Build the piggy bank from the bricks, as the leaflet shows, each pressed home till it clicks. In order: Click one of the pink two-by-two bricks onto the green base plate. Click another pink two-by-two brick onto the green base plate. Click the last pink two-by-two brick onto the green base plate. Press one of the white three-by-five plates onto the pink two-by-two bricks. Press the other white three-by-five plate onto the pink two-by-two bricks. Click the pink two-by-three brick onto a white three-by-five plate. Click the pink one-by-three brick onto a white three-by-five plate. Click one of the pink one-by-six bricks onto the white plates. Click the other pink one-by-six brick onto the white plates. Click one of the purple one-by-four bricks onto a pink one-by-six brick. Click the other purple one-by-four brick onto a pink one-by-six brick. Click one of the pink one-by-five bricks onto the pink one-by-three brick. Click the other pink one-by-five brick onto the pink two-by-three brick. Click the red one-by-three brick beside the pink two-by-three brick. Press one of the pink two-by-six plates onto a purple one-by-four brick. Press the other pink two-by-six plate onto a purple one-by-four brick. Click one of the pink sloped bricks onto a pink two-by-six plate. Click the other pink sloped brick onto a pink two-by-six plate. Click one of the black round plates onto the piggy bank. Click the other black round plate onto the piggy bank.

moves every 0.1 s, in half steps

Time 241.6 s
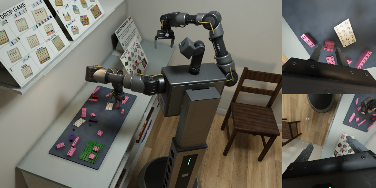C541 R553747667500600500403500477110e615671628 L474860629500600500437500578046e437759593

hold
L500512498
L500524498500498500500
L500526498e504508508
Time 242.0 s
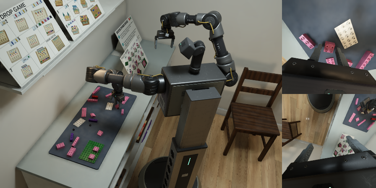C541 R553747667500600500403500477110e615671628 L474863629500600500436500577046e437760593

L500520500
hold
hold
hold
L502500500500500500460
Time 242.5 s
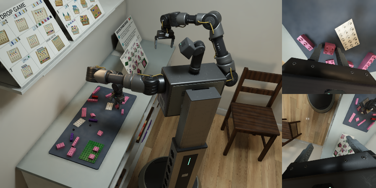C541 R553747667500600500403500477110e615671628 L474865629500600500437500577046e438761594

L500500500500500500460
L500500500500500500460
L500500500500500500460
L502500500500500500469
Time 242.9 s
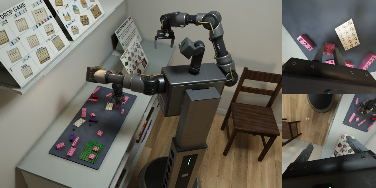C541 R553747667500600500403500477110e615671628 L474865629500600500437500577031e438761594

hold
L500492500
L500482500
L498468494
L496460486500498500500
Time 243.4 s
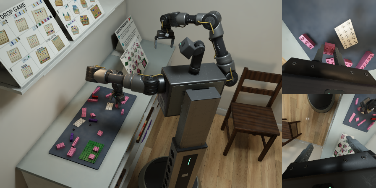C541 R553747667500600500403500477110e615671628 L474861629500600500437499577031e437759593

L491464474500496500500
L485478459498494500500
L478492443498492500500
L473498427500490500500
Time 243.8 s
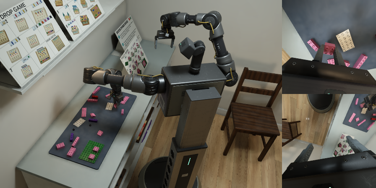C541 R553747667500600500403500477110e615671628 L471856621500600500433500575031e434757583

L467500411500488500500
L463500401500486498500
L462500397500486500500
L462500397500486500500
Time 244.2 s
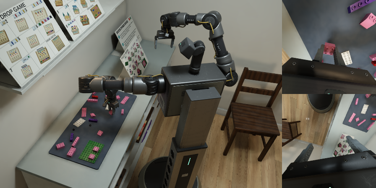C541 R553747667500600500403500477110e615671628 L464856601500600500427500568031e432756559

L462500397498486500500
L460500397498484500500
L460500397500484500500e537488367
L462498397500486500500e545492365
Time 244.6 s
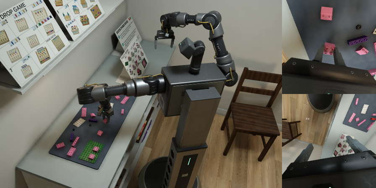C541 R553747667500600500403500477110e615671628 L455856579500600500420500560031e437753532

L462498397500486500500
L462500395500486502500
L460500395500486502500
L462498399500486500500e565486410
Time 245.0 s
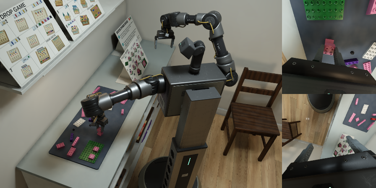C541 R553747667500600500403500477110e615671628 L447856557500600500414500551031e449750508

L462498399500486500500
L460500395500484502500
L460500395500484502500
L462500399500486500500e546492458
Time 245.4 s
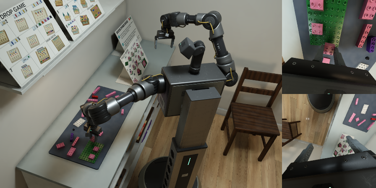C541 R553747667500600500403500477110e615671628 L439856536500600500409500541031e461747494

L463498403498486500500e539496465
L465498413498488502500e531492473
L471502427500490502500e523494481
L478506441500492500500
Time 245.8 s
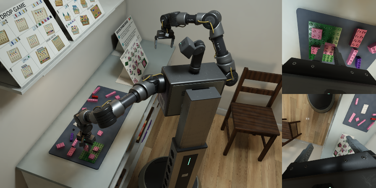C541 R553747667500600500403500477110e615670628 L432856517500600500406500533031e468746488

L485514459500494500500
L491520476
L494522488
L498518496498498500500
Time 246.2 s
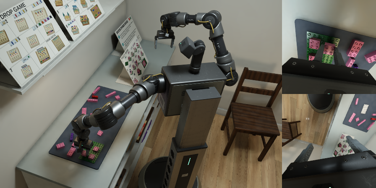C541 R553747667500600500403500477110e615670628 L429860511500600500405500531031e468748488

L500512500
L500504500500500500500
hold
hold
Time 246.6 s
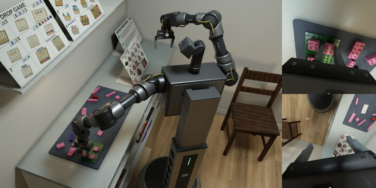C541 R553747667500600500403500477110e615670628 L429861511500600500405500530031e468749488

L502500500
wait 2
L500500500
L500504500
L500506500
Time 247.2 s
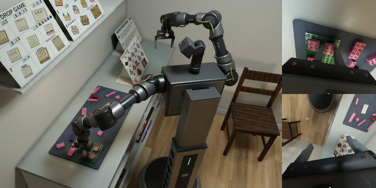C541 R553747667500600500403500477110e615670628 L429862511500600500405500530031e468750488

L500506500
L500508500
L500512500
L500516500
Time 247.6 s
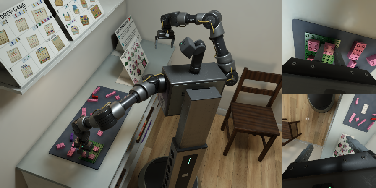C541 R554747667500600500403500477110e615670628 L429863511500600500405500530031e467750488

L500520500
hold
hold
hold
L500508500
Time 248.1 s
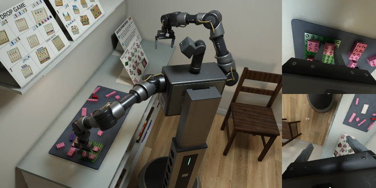C541 R554747667500600500403500477110e615670628 L429863511500600500405500530031e467751488

L500502500500500500510
L500502500500500500506
hold
L502500502
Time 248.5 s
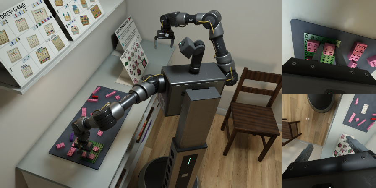C541 R553747667500600500403500477110e615670628 L429864511500600500405500530037e467751488

L502496502
L502486500
L502474502
L504464508
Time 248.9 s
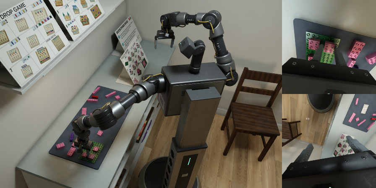C541 R553747667500600500403500477110e615670628 L429860511500600500405500531037e468749488

L505458518500502500503
L511470534500506500500e498486504
L516488551500508500505e490500510
L520498569500510498500e482506513
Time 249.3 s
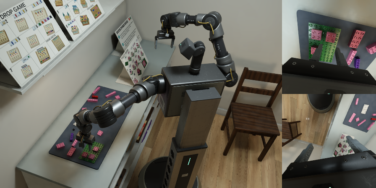C541 R553747667500600500403500477110e615672628 L432855520500600500406500534042e467745488

L523500583500512498504
L529502597500514500500
L532502603500514500500
L532500607500514500500e450518550
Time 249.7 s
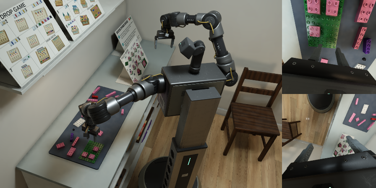C541 R553747667500600500403500477110e615671628 L438855540500600500410500544045e460747495

L532502609502516500500
L532502609502516500500
L532502605500514498500
L532500609500514498500
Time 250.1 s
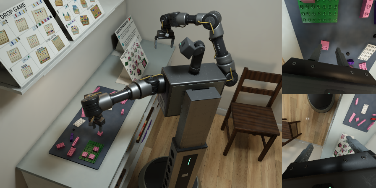C541 R553747667500600500403500477110e615671628 L444856562500600500415500553045e448750510

L532500607500516500500e445516598
L532500607500516500500e450518606
L532500607500516500500e456516615
L532500609500516500500
